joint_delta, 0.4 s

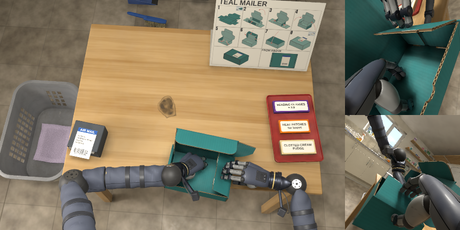R joints -2 39 -3 105 118 -70 -79, 405 -170 833, 12 70 -70, 12 69 71, 54, tips 15 11 124, 21 81 125, 4 81 125, -13 82 122, -28 85 109. L joints 59 25 -88 109 34 -61 46, 443 -45 757, 1 0 -100, -70 71 -1, 55, tips 15 -12 124, 24 -82 125, 6 -82 125, -10 -40 66, -22 -39 60. Torso joints 627. Base. Camera 95 11 2124, 39 3 -92, 5 -100 -1

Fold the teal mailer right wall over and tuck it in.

R575564396568328546665501t500499500i500501500m500502501r500500500l500500500 L485502495491479516507485t504492500i500500500m501498501r500500500l500500500 T499 B500500500
